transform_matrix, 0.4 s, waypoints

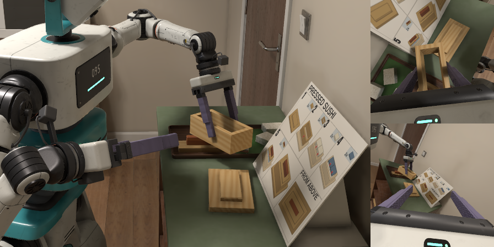R 356 -250 1151, 50 86 -14, 82 -41 40, 128. L 409 316 952, 33 -25 -91, -60 -80 0, 86. Base. Camera 655 -1166 1605, -22 89 -39, 97 25 3
right matrix: -0.289 0.818 0.497 0.356 0.314 -0.409 0.857 -0.250 0.904 0.404 -0.139 1.151; gripper: 0.128
left matrix: 0.729 -0.597 0.335 0.409 -0.541 -0.802 -0.253 0.316 0.419 0.003 -0.908 0.952; gripper: 0.086
base: 0.000 0.000 0.000

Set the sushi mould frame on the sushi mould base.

right matrix: -0.289 0.818 0.496 0.356 0.314 -0.409 0.857 -0.250 0.904 0.404 -0.138 1.151
left matrix: 0.428 -0.882 0.197 0.423 -0.799 -0.471 -0.374 0.226 0.422 0.003 -0.906 0.943; gripper: 0.076
